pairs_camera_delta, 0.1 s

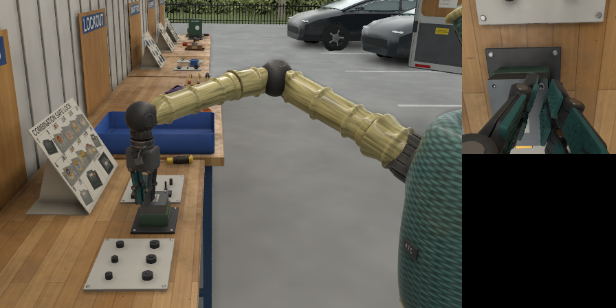R -244 119 1358, -2 94 34, -96 -11 26, 15. Base. Camera 660, 2 -94 -33

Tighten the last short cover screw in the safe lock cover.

position x=+3 y=-2 z=-3 rotation rx=+0.2 ry=+0.1 rz=-0.2 grip=+4
